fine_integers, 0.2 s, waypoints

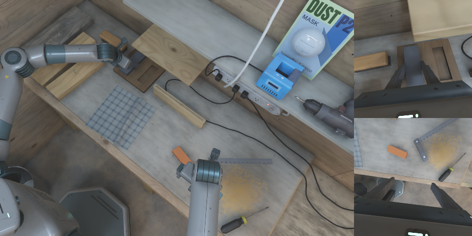R 496 -386 231, 0 0 -100, 0 -100 0, 128. L 841 242 41, 53 0 -85, -1 -100 0, 55. Base. Camera 318 -373 1193, 34 19 -92, 61 -79 6
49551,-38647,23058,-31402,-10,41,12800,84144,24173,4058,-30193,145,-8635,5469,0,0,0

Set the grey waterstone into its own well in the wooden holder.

49514,-38673,23078,-31403,-9,13,12800,84014,24133,4082,-30303,112,-8523,4465,-14,-8,0
